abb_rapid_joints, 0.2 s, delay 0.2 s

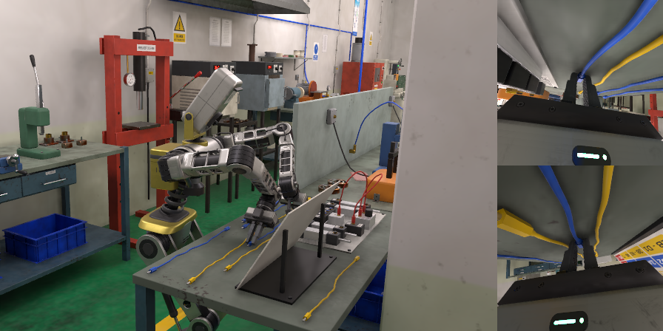R joints 106 14 -128 106 101 -99 3, 354 -196 16, -13 -70 -71, 98 -18 0, 13. L joints 107 19 -130 103 83 -95 -20, 432 229 16, 12 69 -71, -98 17 0, 13. Torso joints 357. Base. Camera 840 -1784 672, -30 93 -22, 95 31 4
T_ROB_R: MoveAbsJ [106.3,14.5,-128.1,105.9,100.9,-98.8,3.1], vmax, fine, tool0;
T_ROB_R: g_MoveTo 12.7;
T_ROB_L: MoveAbsJ [107.0,19.1,-130.2,103.3,83.0,-95.4,-20.0], vmax, fine, tool0;
T_ROB_L: g_MoveTo 12.7;
Set_torso [356.8];
Set_base [0.0,0.0,0.0];

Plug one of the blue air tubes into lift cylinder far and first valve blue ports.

T_ROB_R: MoveAbsJ [108.9,15.5,-125.4,106.9,103.0,-99.7,3.1], vmax, fine, tool0;
T_ROB_R: g_MoveTo 0.0;
T_ROB_L: MoveAbsJ [109.6,20.9,-128.3,104.4,84.5,-96.1,-20.6], vmax, fine, tool0;
T_ROB_L: g_MoveTo 0.0;
